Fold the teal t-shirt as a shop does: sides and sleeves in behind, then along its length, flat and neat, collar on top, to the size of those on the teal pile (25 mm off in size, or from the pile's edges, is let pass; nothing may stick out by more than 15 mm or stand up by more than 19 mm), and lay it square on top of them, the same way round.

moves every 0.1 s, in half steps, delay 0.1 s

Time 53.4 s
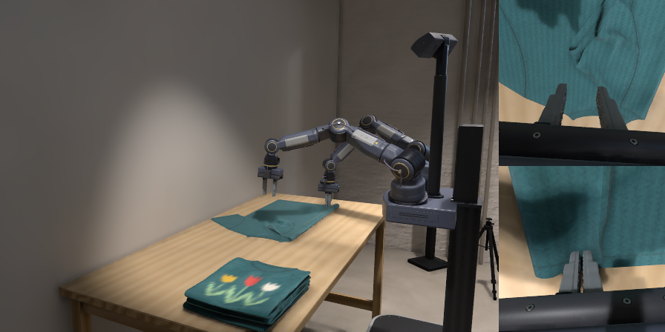C509 R609653831500600500411500546003e665539834 L522615734495600502589505454036e602539728

hold
hold
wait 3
R499500502
R496498502
R493498502
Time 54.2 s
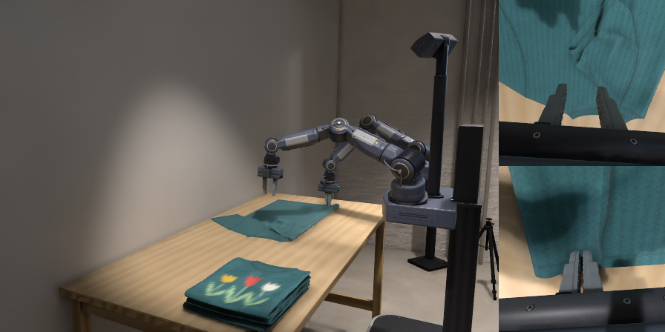C509 R609654831500600500411500546003e665539834 L522615734495600502589505454036e602539728

R493494502500500500506
R494486501
R496472502500500500512
R496452502e516482500
R495432503502500501507
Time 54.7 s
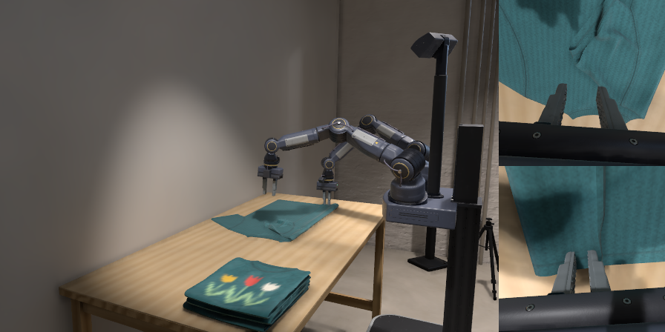C509 R607651832500600499411501546015e665538834 L522615734495600502589505454036e602539728

R496424502
R496422502500500500507
R496424502
R496424502500500500507
R496422502
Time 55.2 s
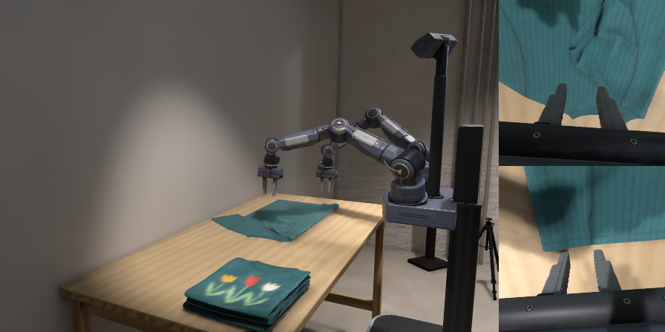C509 R606632833500600500411500546029e671528831 L522615734495600502589505454036e602539728

R498428503
R499454502
hold
hold
R501500498
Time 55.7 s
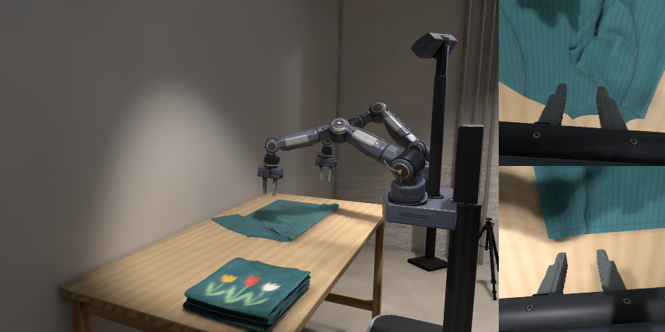C509 R605618834500600500411500546036e675522829 L522615734495600502589505454036e602539728

hold
L501500498503494500500
L500500497506488499500
L498500496507482498500
L498500496508480499500
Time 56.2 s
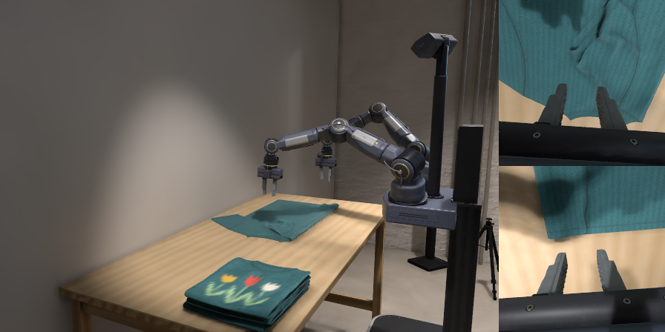C509 R605618834500600500411500546036e675522829 L522616734496600505592506462036e601539727

L498502496508478499500
L498500496508476499500
L497500498510474500500
L497500495510474500500
L497502495511472499500
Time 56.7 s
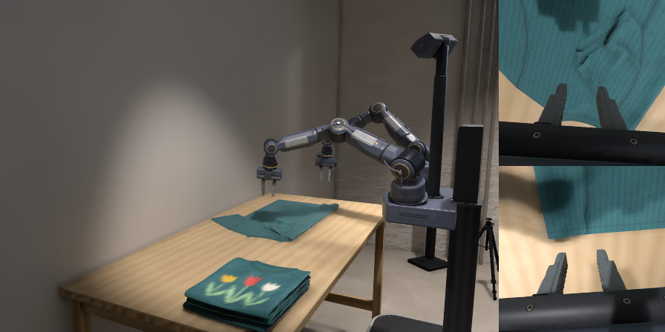C509 R605618834500600500411500546036e675522829 L521616733495599512598507484036e600538726

L497502495511472499500
L497502498511472499500
L497500498511470499500
L495500496511470499500
L495500496511470499500
